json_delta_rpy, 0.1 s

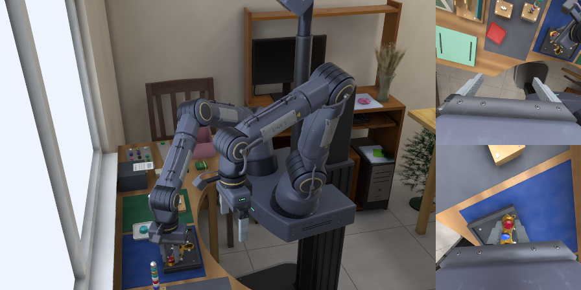R 503 160 35, 0 0 -100, 88 -48 0, 27. L 376 373 286, 0 0 -100, 0 -100 0, 110. Base. Camera 705 1190 972, -30 -83 -47, -93 36 -3

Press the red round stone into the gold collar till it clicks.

{"right": {"position": {"x": 0.0, "y": 0.0, "z": 6.1}}}
